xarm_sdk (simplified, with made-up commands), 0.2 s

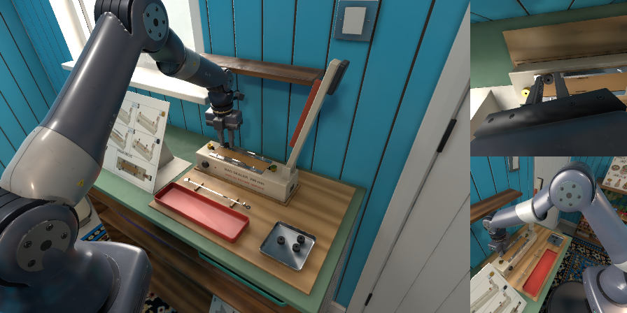R 594 -247 104, 4 -3 -100, -39 -92 1, 24. Base. Camera -168 -311 600, 81 4 -59, 1 -100 -6
arm.set_servo_cartesian([594.0, -247.0, 103.9, 179.5, -2.8, -22.7])
arm.set_gripper_position(186)
base.move(0.0, 0.0, 0.0)

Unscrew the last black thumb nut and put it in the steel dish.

arm.set_servo_cartesian([593.8, -246.8, 104.4, 180.9, -2.7, -49.9])
